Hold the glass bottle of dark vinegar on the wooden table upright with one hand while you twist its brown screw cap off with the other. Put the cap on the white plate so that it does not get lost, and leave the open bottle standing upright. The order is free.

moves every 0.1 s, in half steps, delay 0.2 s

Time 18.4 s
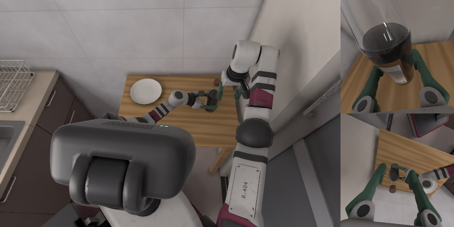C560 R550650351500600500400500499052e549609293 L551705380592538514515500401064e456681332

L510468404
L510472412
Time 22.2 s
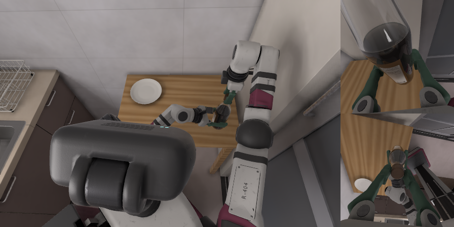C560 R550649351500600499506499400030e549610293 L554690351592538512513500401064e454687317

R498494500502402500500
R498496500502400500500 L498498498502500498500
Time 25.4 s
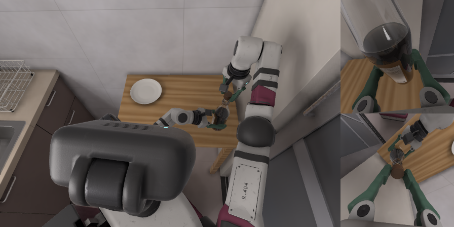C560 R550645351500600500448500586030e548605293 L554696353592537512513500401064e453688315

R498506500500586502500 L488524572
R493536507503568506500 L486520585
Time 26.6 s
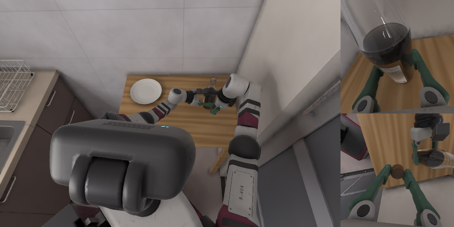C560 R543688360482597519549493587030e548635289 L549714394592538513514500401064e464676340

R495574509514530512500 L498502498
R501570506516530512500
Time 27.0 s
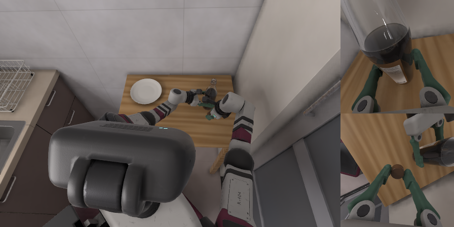C560 R542704362479592533570490571030e547648284 L549714394592537513514500401079e465675340

R516550496520526513500
R519542491522526511500
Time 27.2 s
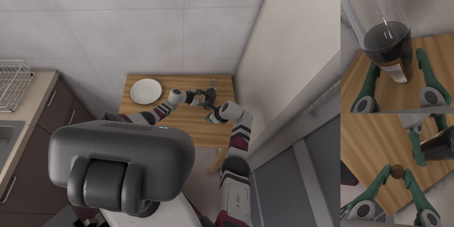C560 R544711362478588541577490562030e546655280 L549714394592537513514500401097e465675340

R523534489524526511500
R529524480524526513500
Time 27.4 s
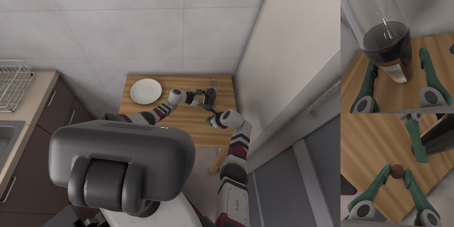C560 R546716361479584551584489554030e545662275 L549714393592537513514500401099e465675340

R534514473522524513500
R540504468516524516500
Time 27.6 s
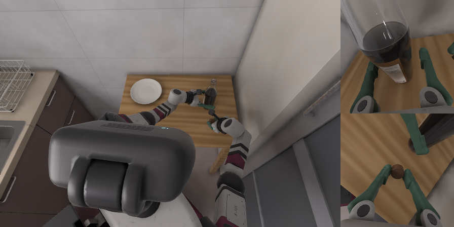C560 R549719359481578560589489544030e543669269 L549714393592537513514500401099e465675340

R544496469511524519500
R530502482504516516500
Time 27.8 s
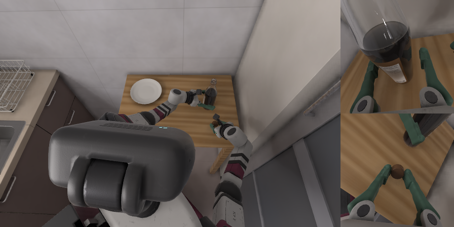C560 R553720356482572567593491534030e543674263 L549714393592537513514500401099e465675340

R514516496498508512500
R505528503495504507500
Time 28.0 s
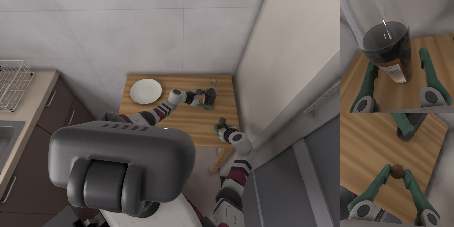C560 R557720353482570569596497528030e544675260 L549714393592537513514500401099e465675340

R500536500
R500530500
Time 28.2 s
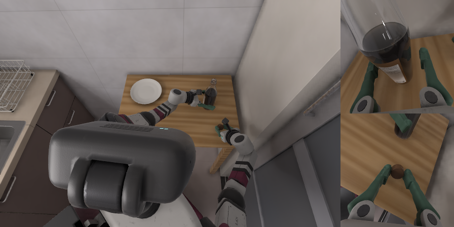C560 R557723354481570568596501526030e546674261 L549714393592537513514500401099e465675340

R500520498500500498530
hold
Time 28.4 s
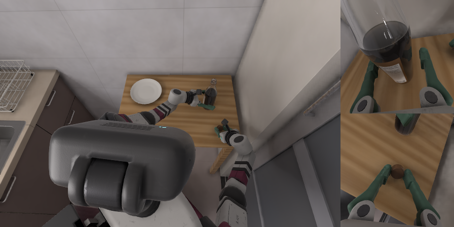C560 R557726354481571568596501526030e546673262 L549714393592537513514500401099e465675340

R500504500500500500500
hold
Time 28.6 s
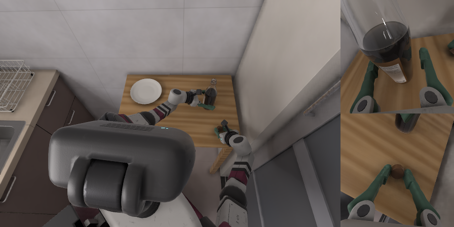C560 R557727354482571568596500526030e546673262 L549714393592537513514500401099e465675340

hold
hold
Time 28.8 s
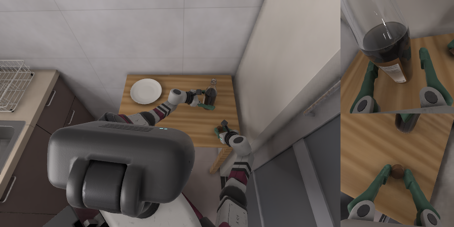C560 R557727354481571568596500526034e546672262 L549714393592537513514500401099e465675340

hold
hold
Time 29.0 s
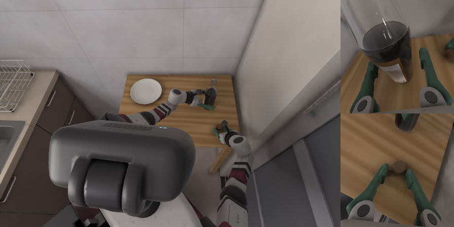C560 R557727354481571568596500526050e546672262 L549714393592537513514500401099e465675340

hold
hold
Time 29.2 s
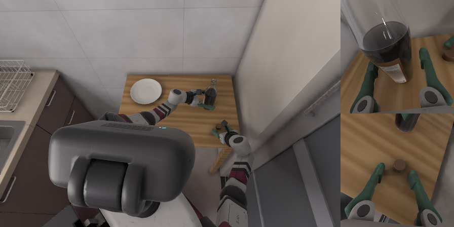C560 R557727354481571568596500526060e546672262 L549714393592537513514500401099e465675340

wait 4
R500500502 L500500502
hold
hold
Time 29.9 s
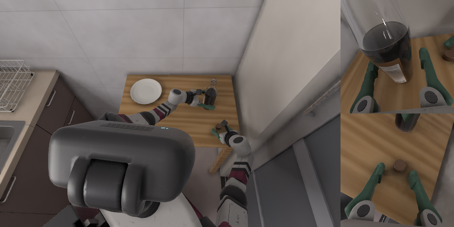C560 R557727354481571568596500526060e547672263 L549714393592537513514500401099e465675340

hold
R501486494 L475490496
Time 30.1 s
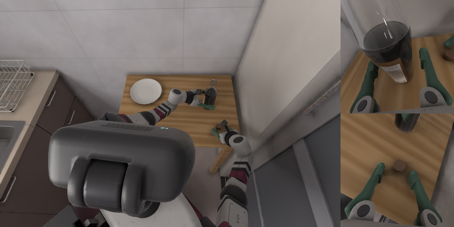C560 R557727354481571568596500526060e547672263 L549714394592537513514500401099e465675340

R504468487 L446478492
R505454479504502499500 L424468489
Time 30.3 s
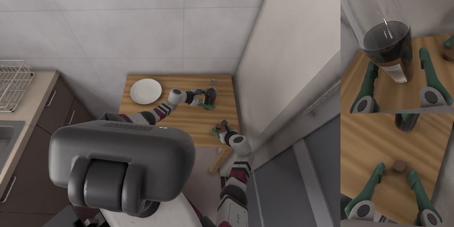C560 R557727354481571568596500526060e546673262 L549714394592537513514500401099e463676340

R502448473510504501500 L415466482500502500500
R501456462518506501500 L431480455497510510500
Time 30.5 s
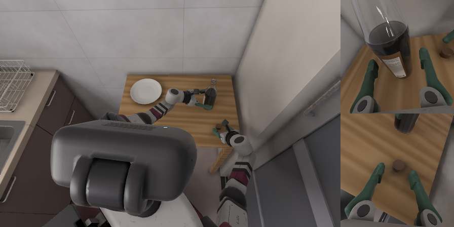C560 R558723352482570569597500526060e544676259 L541711393592538514515500401099e453678338

R499466448522506501500 L457496429497516521460
R494474428516504502500 L489510413497520525500
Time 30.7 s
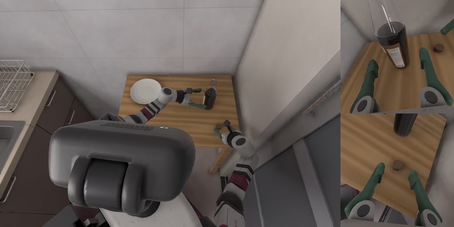C560 R558717349483567572597499524060e541680253 L532708390591539513514500401099e443678337

R490480415507500503540 L516516403495522523500
R485484409498498502500 L544514411497522521500
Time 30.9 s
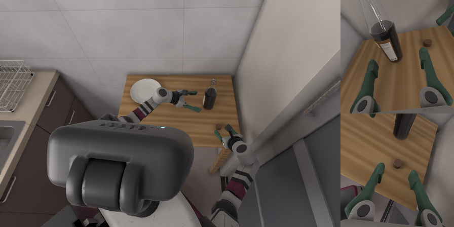C560 R558714342485561578598497522060e536684245 L528708382588547507507500400099e439679335

R479488410490496501500 L564512426499522518500
R475490413486494500500 L581512444501522520500
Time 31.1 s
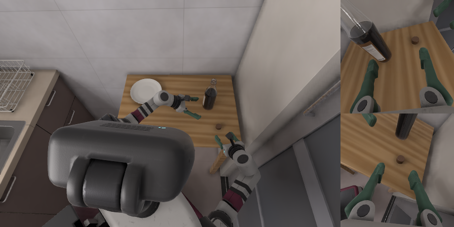C560 R557711332484560578598497522060e532687238 L531710371584554499500499400099e441681333

R476490419484494500500 L585512459503520522500
R480492432486494500500 L569514474503516520500
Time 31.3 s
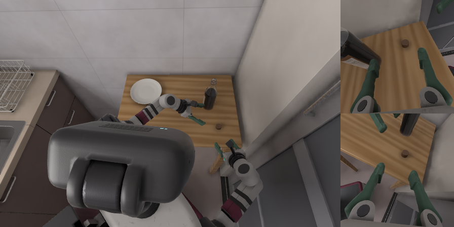C560 R554710322483564575597498523065e529689231 L539711364580560493492499400086e450681332

R484494448490494499500 L544518486502512516500
R488498471494496501500 L521512493501506510500
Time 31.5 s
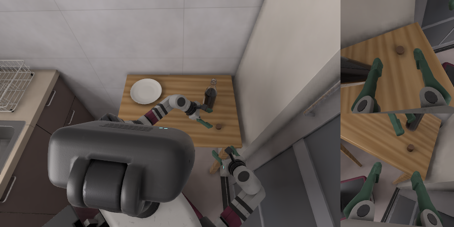C560 R552709314483568571597499524082e527689227 L548713360574566489485500401068e460680333

R495500491
hold
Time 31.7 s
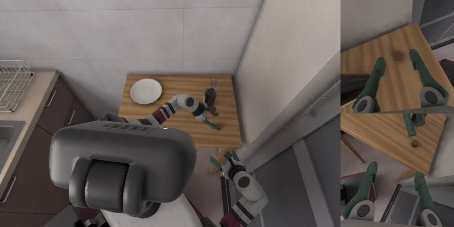C560 R550708308482570569597500526099e526689225 L552715358570570487481500402059e464680334

hold
hold
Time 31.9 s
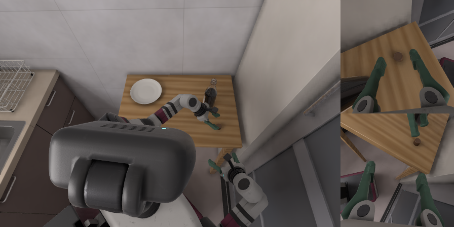C560 R550708308481570569596500526100e527689225 L552715358569571486481500402059e464680334

R500500500
L506510499
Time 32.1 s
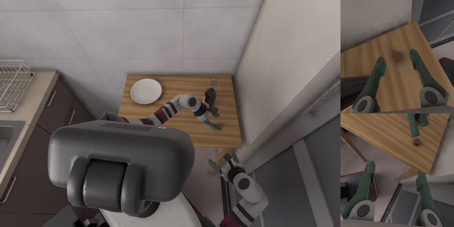C560 R550708308481570568596500526100e527689225 L552715358569571486481500402059e464680334

L516526500
L522540499
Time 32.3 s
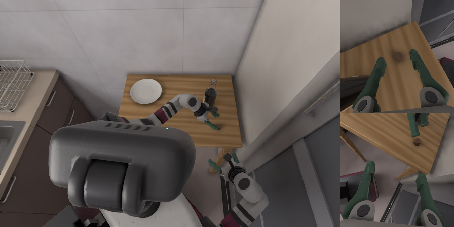C560 R550708308481570568596500527100e527689225 L552715358569571487481500402059e464680334

L526546496
L524544497500500500460
